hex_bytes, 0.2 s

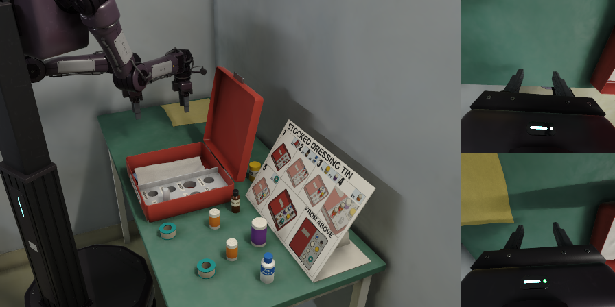R -195 734 1636, 0 100 -1, 36 -1 -93, 60. L -382 732 1567, 0 100 0, 35 0 -94, 60. Base. Camera 868, 0 51 86, 100 0 0

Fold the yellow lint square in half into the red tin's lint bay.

93F79484380080080074294178483C800800800748800800800
